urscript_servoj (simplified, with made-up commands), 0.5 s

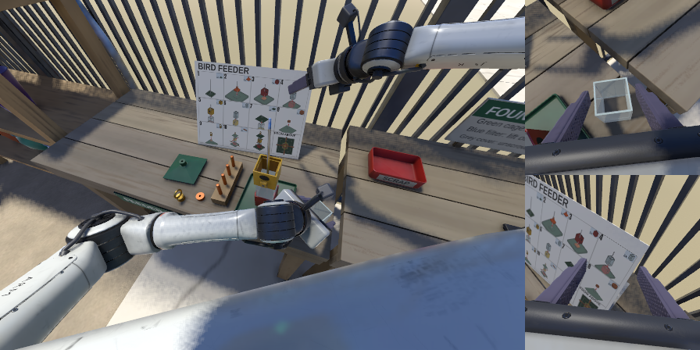R joints 118 56 -122 109 -125 43 65, 636 -257 262, 78 11 -62, 14 -99 0, 88. L joints 52 2 -89 107 -153 66 39, 322 -218 60, 28 -61 -74, -91 -41 0, 78. Torso joints 402. Base. Head -12 54. Camera 142 -16 542, 58 -12 -81, -21 -98 0
right: servoj([2.0591, 0.9750, -2.1376, 1.8966, -2.1751, 0.7431, 1.1259])
right: rq_move(79)
left: servoj([0.8994, 0.0404, -1.5555, 1.8693, -2.6623, 1.1493, 0.6736])
left: rq_move(99)
set_torso([0.402])
set_base([0.000, 0.000, 0.0000])
set_head([-0.2127, 0.9374])

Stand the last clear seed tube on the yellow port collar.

left: servoj([0.8972, 0.0378, -1.5569, 1.8627, -2.6649, 1.1451, 0.6724])
left: rq_move(159)
set_base([0.000, 0.000, 0.0003])
